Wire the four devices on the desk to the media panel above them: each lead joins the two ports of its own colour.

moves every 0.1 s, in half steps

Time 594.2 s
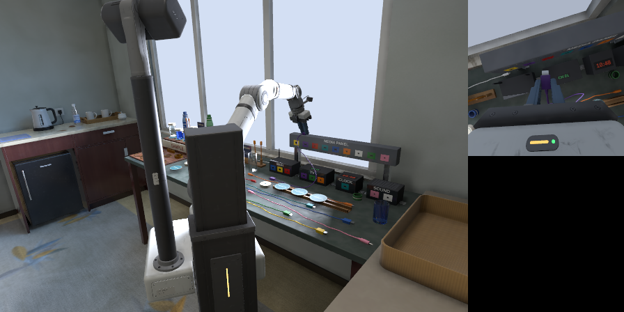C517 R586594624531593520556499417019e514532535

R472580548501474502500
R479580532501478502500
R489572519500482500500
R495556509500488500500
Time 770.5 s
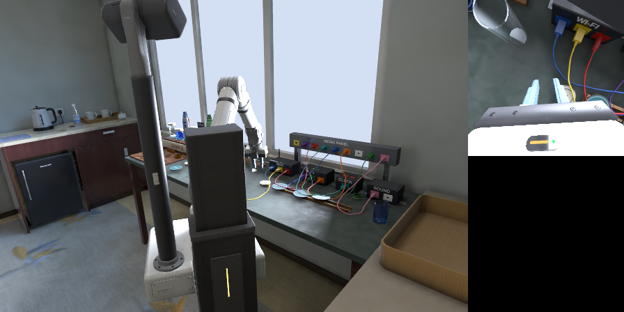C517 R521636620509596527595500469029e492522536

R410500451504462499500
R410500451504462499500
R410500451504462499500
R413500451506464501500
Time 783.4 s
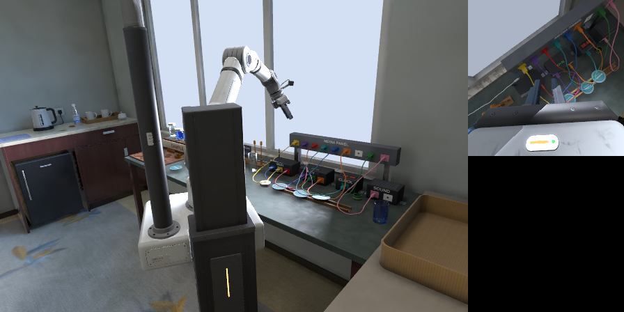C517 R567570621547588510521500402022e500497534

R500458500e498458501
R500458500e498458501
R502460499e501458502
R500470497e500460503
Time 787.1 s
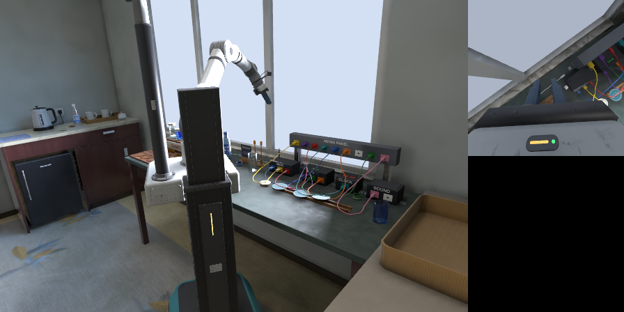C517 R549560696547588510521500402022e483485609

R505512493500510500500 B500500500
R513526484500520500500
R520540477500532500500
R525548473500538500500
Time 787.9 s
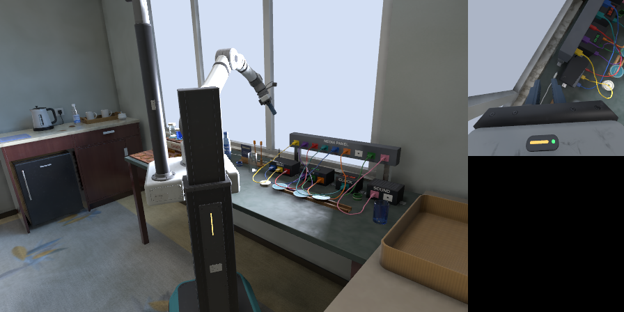C517 R557577686547588489476500403022e488494615

R526552469500540500500
R525554470500540500500
R525556470500542500500
R525564470500542500500
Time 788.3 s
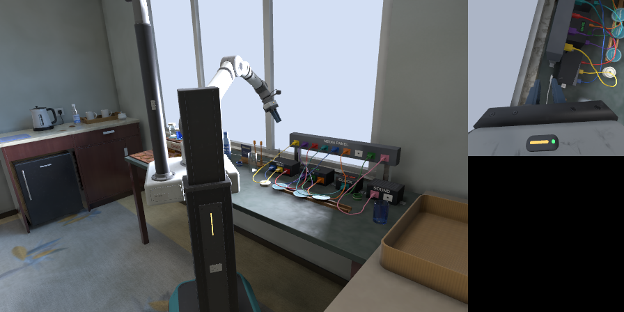C517 R562588680542588475449500414022e494502619

R526578472500540500500
R525594473500536500500
R518610478500528500500
R512616486500516500500
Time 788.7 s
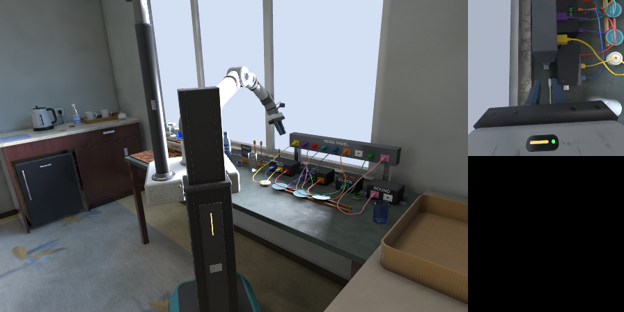C517 R566608675535588466431500428022e501515623

R507618492
R503616495
R503610498
R503596498
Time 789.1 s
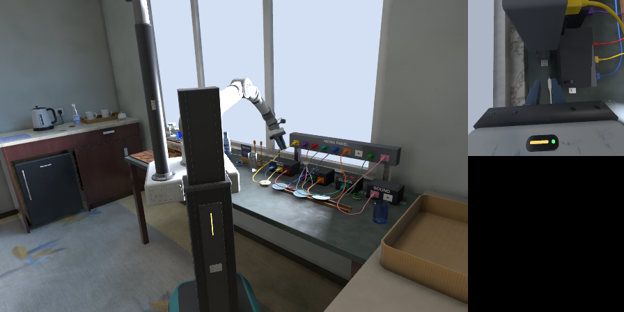C517 R567631674534587466430500429022e504529627

R503578498
R502558499
R500532500
hold
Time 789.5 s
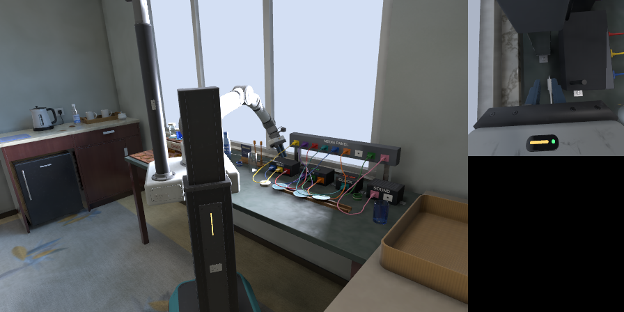C517 R567641674535587466430500428022e506538629

R500500500
hold
hold
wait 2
R493518498500502500496
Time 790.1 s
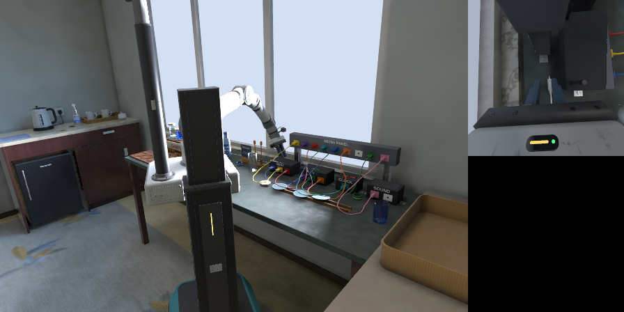C517 R567641674535588466430500428022e506538629

R489538496500504500500
R489550496500504500500
R493548498
R496538498
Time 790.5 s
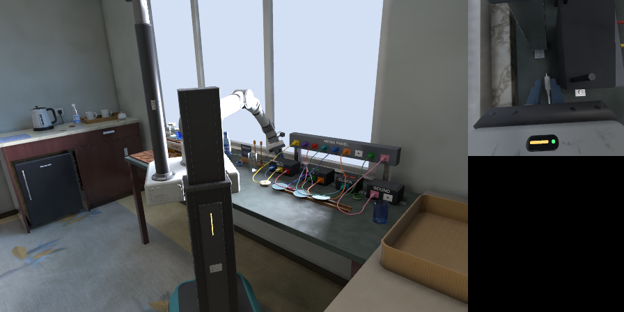C517 R566650674534588465429500430018e506544630

R499528498
R500514500
hold
hold
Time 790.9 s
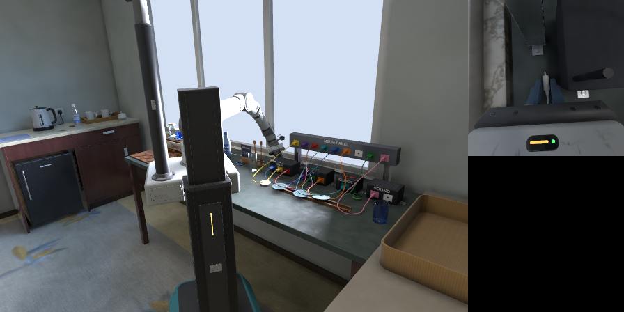C517 R565654673534588465429500430018e506547630

R500498500500500500482
hold
hold
hold
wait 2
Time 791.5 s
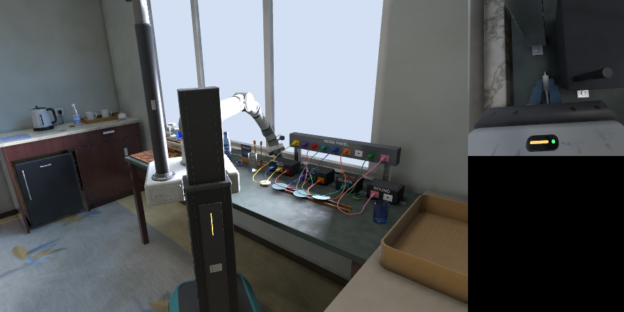C517 R565654673534588465429500430012e506547630

R503472500
R503440500
R501406502
R500392500
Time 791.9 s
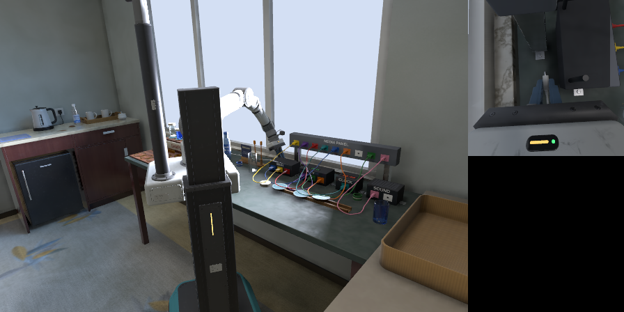C517 R566643674534588466429500430012e505539629

R501382502
R501382502
R503380500
R503382500
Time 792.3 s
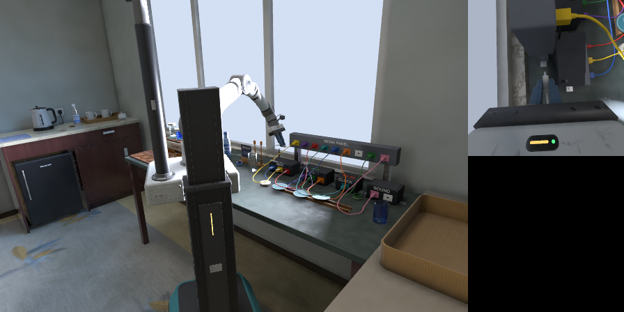C517 R566620674534588466429500430012e503522625

R504380502
R501382502
R501380502
R502382499
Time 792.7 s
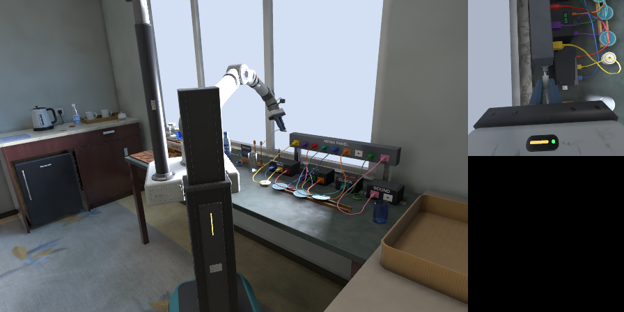C517 R566595674534588466429500430012e500511621

R502380499503502495500
R502382499508502491500
R502380499511500489500
R502380499513498487500
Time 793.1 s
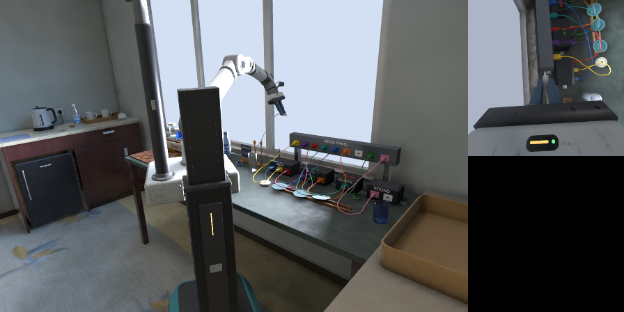C517 R567571674538587470429507430012e496499615

R502380499514500486500
R500382497519500485500
R500382497520500484500
R502380496519500482500
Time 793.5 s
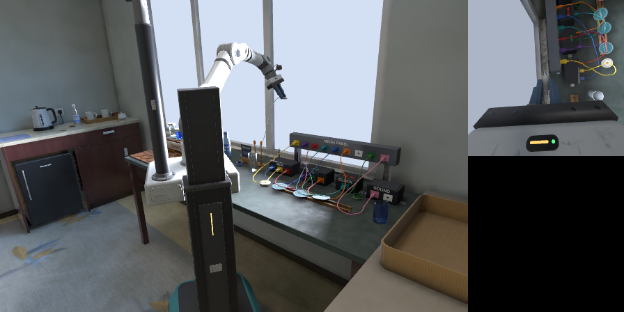C517 R567547674547586481430523432012e491487606

R502378499519500482500
R503380500521500481500
R502378499521500481500
R500378497520500480500
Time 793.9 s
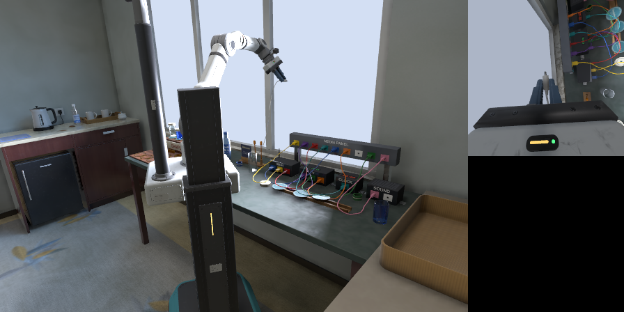C517 R567523673558581492434541437012e485478598

R500378497519498482500
R502378499519498482500
R503378498518500484500
R502378499518500484500
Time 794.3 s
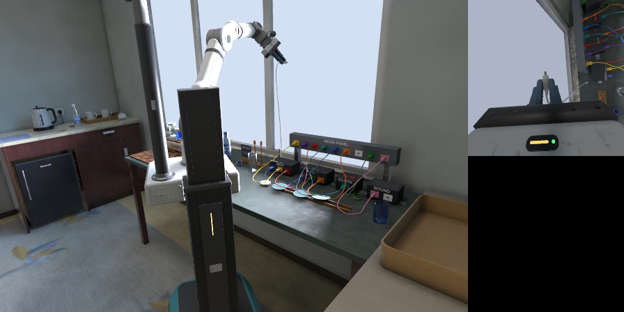C517 R567498673568573503441557442012e481473593

R502380499514500486500
R499380493511498489500
R493388478507498489500
R482398458502498493500
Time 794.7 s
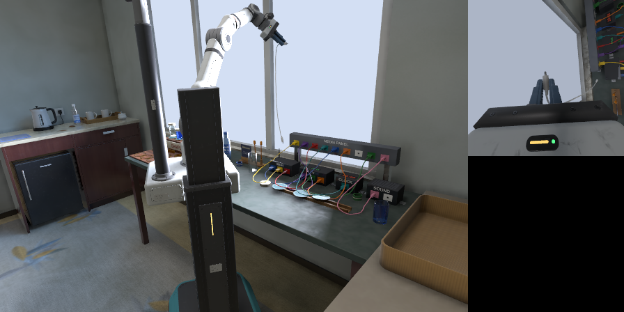C517 R567474671574567509447566447012e481473593

R467424429496496495500
R457452407490494497500
R450478392484492502500
R448490388479492509500
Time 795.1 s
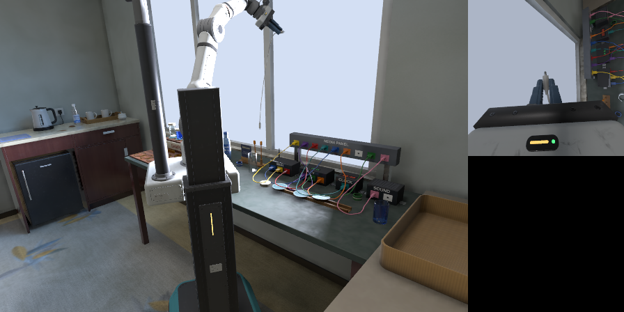C517 R559463654575566508450564441012e472464577

R447500391473490514500
R447502391470488516500
R446500390468488518500
R449498390468488520500
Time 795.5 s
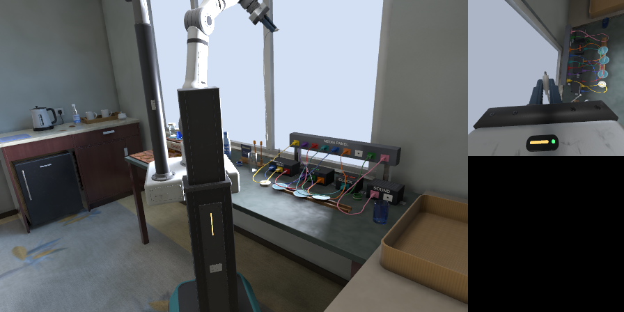C517 R548463632567574501450546426012e463458561

R450500394467486523500
R450500397470484526500
R451500396473484527500
R451500396475484530500
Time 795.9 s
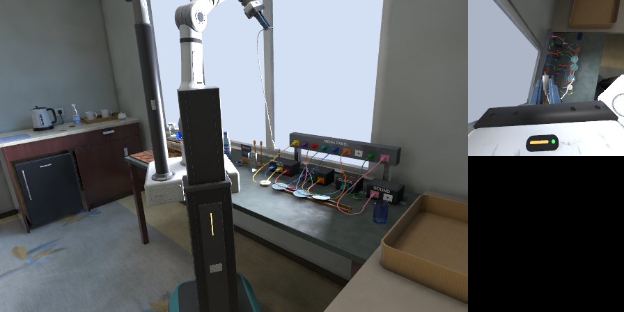C517 R537463611555583491454521414012e457457550

R454506403479484529500
R458510411484486528500
R465514426487490523500
R473516443489494519500
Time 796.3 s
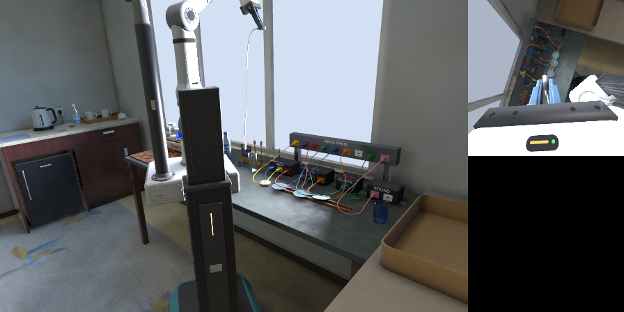C517 R529464593539591486461503408012e451456542

R485512468494496512500
hold
hold
hold
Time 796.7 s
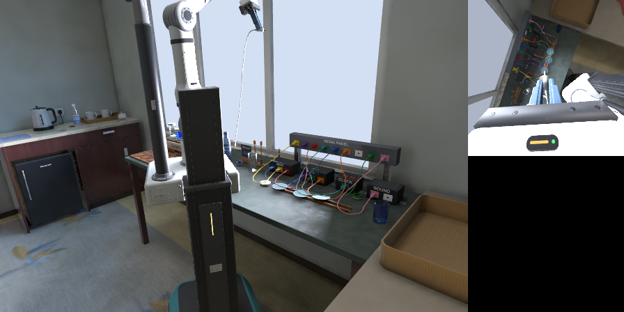C517 R527466589535592484462498407012e449457540

R500500500
hold
hold
hold
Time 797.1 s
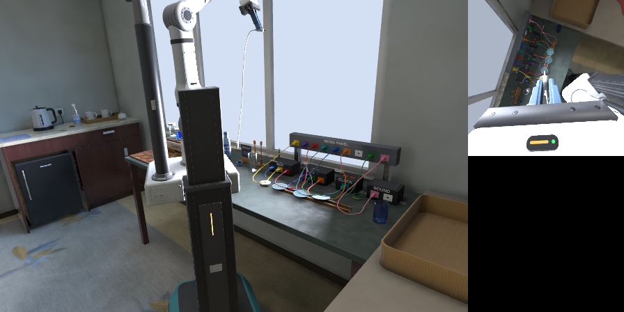C517 R527466589535592484462498407012e449457540

hold
R488516479498498507500
R478538456496496514500
R473566443496496518500
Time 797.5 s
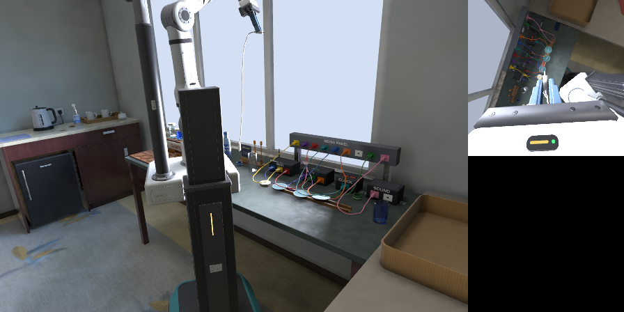C517 R525470585531594483464495407012e446457538

R475586443501496517500
R486604453501498514500
R499610460503496510500
R523608464503492508500
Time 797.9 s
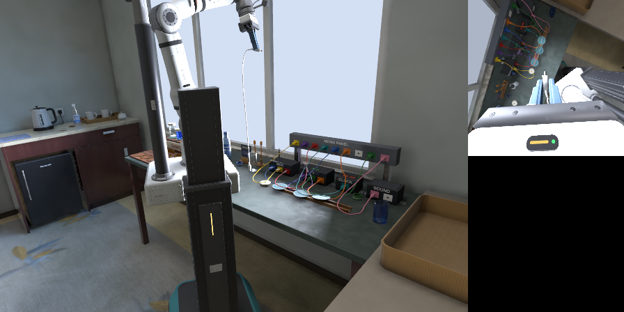C517 R521490575522596485467493406012e436459532

R543600464504488505500
R564588462504484502500
R578578464503480500500
R591568464504476499500
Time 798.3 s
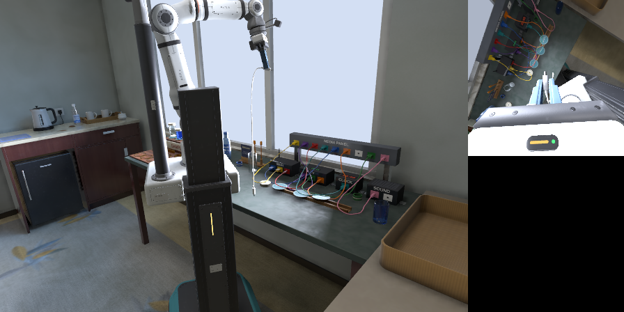C517 R533508567520597490477495403012e435458537

R598564466504476499500
R598562466504476499500
R596564467503476498500
R593568470503476498500
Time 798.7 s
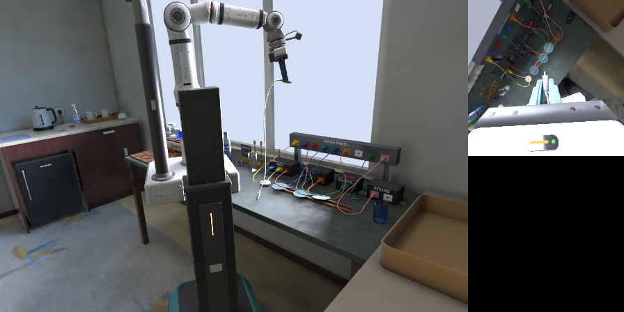C517 R552522560521598497494498400012e448457544

R590572469503476498500
R589576471502478496500
R587580472502478496500
R585582472502480496500
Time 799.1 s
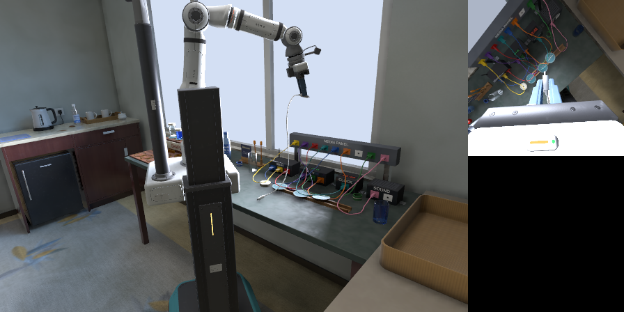C517 R569537553523597503509500400012e466457546

R585584472502480496500
R583584473501480494500
R584582474501478494500
R583584473499478496500
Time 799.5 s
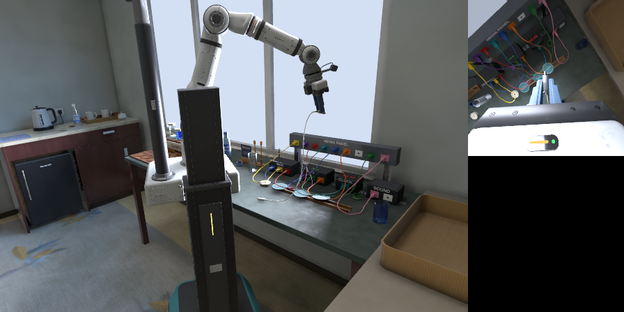C517 R585554547525597507523501403012e485462545

R584584474499480496500
R581586474501480494500
R580588475502480493500
R577590475503480490500
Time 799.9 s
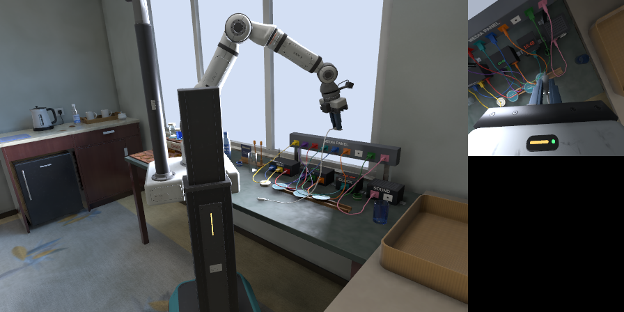C517 R601572541526596511537501407012e505471541

R577592478503482488500
R574592477504482486500
R572594479506482488500
R569596478506482488500
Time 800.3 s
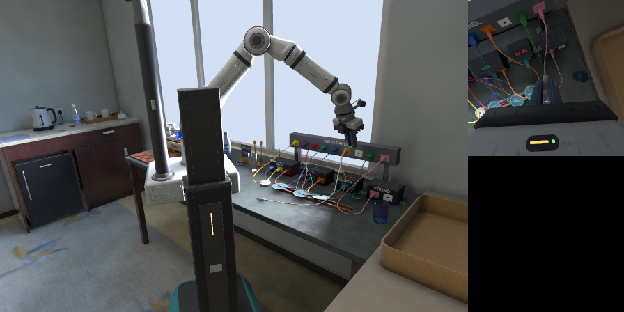C517 R616591536532593518548500412012e521483536

R568598480506482488500
R566598481506484488500
R566598481507484489500
R566598481507484489500
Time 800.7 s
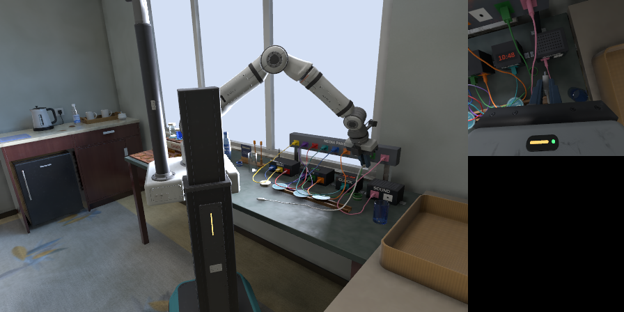C517 R629611531536590526558500418012e536501530

R566598481507482492500
R566598481503484495500
R563598483502484496500
R547596488500488497500
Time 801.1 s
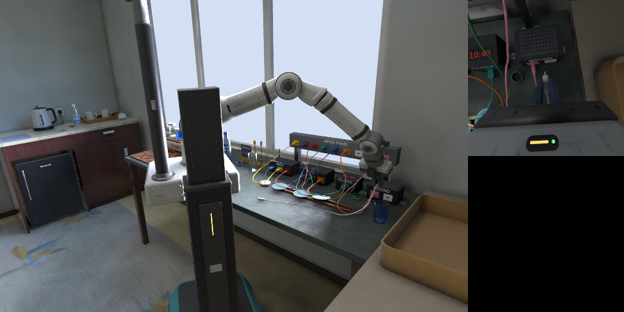C517 R641630527536588532567500425012e547525525

R528590496
R513574500
R505558503500498500500
R502532503
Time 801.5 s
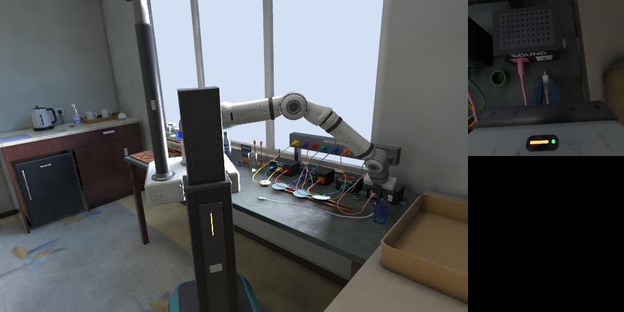C517 R645646526535588533569500428012e550541523

R500514503
hold
hold
hold
hold
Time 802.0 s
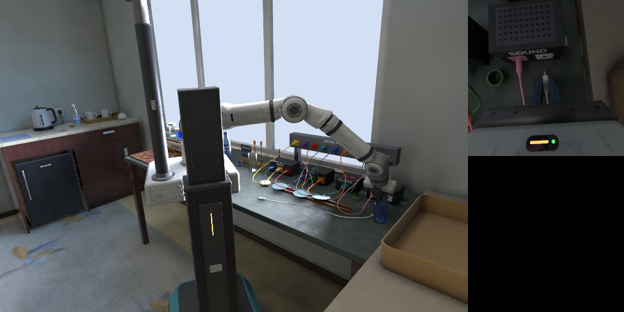C517 R645648526535588534569500428012e551543523

R500498500
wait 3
R509498508
R520498515
R523500520
